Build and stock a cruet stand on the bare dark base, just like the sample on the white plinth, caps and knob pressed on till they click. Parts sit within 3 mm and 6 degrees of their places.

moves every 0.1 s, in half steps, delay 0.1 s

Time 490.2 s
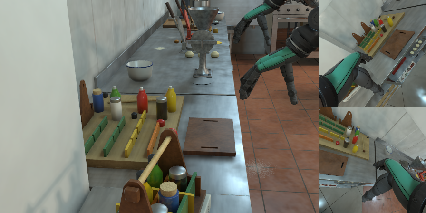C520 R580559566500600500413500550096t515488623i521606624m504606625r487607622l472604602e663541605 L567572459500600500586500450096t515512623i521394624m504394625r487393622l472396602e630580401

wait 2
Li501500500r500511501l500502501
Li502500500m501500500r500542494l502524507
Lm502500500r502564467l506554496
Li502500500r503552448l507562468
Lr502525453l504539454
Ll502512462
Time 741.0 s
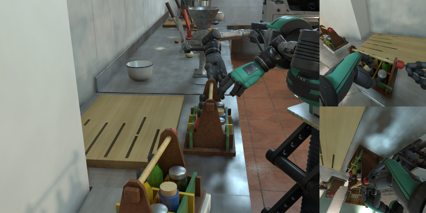C520 R545592563486506401522598503000t515540624i524552626m506552625r490541561l478540555e613568661 L555595534465586537580507560041t515481625i524425626m506425625r490460566l479461560e589542448

R510464573t500484500i499515499m500516500l501499503 L512464449e545488444
R509458567i499510499r500500502 L507474458
R506462555 L503484477
R505472539i500502500 L502494491
R501484521r500499501
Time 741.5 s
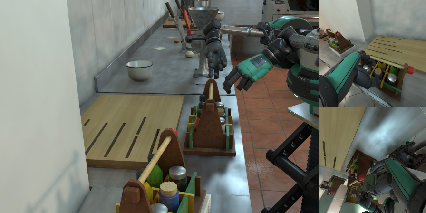C520 R547584579486506401522598503042t515518624i524575625m506575625r490541565l479539559e625571660 L557587523465586537580507560041t515481625i524425626m506425625r490460566l479461560e598540436

hold
R500498500
hold
hold
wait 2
L503484492
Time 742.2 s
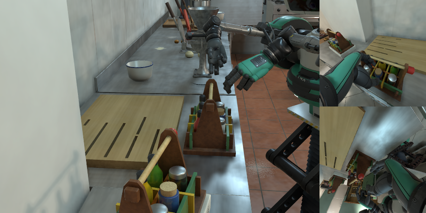C520 R547582582486506401522598503042t515518624i524575626m506575625r490540566l479539559e626572660 L557587523465586536580507560041t515481625i524425626m506425625r490460566l479461560e598540436

L505466481498502499500
L503454457497506498500
L499454436492512497500
L490464414489516494500
L483474404488520493500e602528427
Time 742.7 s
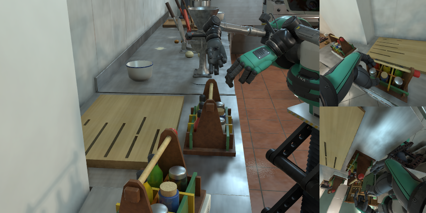C520 R547582582486506401522598503042t515518624i524575626m506575625r490540566l479539559e626572660 L558578514468588535583508555041t515481625i524425626m506425625r490460566l479461560e606540428

L476486396486522492500e604534436
L473492397485524493500
L473498397485522493500
L474500399485522493500
L475502405488522493500
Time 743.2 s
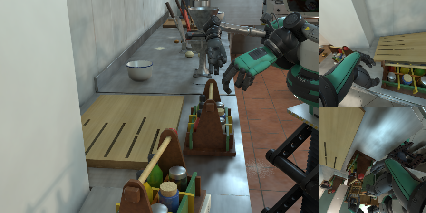C520 R547582582486506401522598503042t515518624i524575626m506575625r490540566l479539559e626572660 L552576488480594529592508537041t515481625i524425626m506425625r490460566l479461560e630549413

L477502415488520493500
L482502431489514494500
L488500450491510498500
L492500474496506499500
hold
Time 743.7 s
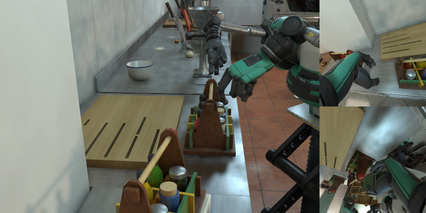C520 R547582582486506401522598503042t515518624i524575626m506575625r490540566l479539559e626572660 L547577470488597523597507524041t515481625i524425626m506425625r490460566l479461560e640554410

L500498500
hold
hold
hold
hold
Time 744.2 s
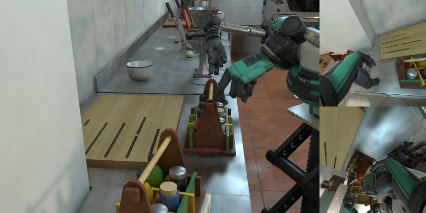C520 R547582582486506401522598503042t515518624i524575626m506575625r490540566l479539559e626572660 L547576470488597523597506523041t515481625i524425626m506425625r490460566l479461560e640554410

hold
hold
hold
